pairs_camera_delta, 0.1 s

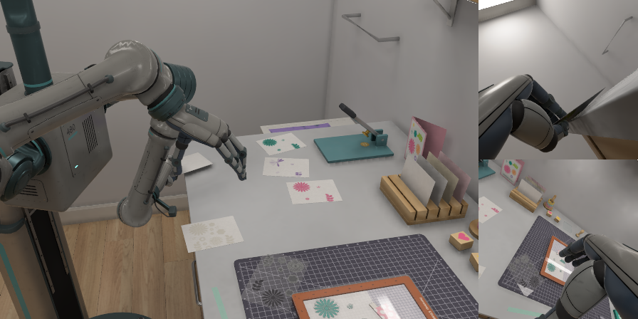R -53 15 818, 2 85 52, 100 -2 0, 93, tips 15 -10 122, 21 103 119, 4 105 123, -13 105 119, -28 101 98. L -182 30 1335, 28 1 96, -15 99 3, 0, tips 16 -40 120, 21 -54 121, 4 -54 122, -13 -51 120, -28 -52 107. Camera 1508, -2 -85 -52

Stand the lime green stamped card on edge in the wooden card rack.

R: position x=+0 y=+0 z=+0 | L: position x=+0 y=-5 z=-4 rotation rx=+0.1 ry=+0.1 rz=-0.1 thumb thumb_x=+0 thumb_y=-8 thumb_z=-3 index index_x=-1 index_y=+6 index_z=-2 middle middle_x=+0 middle_y=+3 middle_z=-1 ring ring_x=+0 ring_y=+1 ring_z=+0 little little_x=+0 little_y=+1 little_z=+0
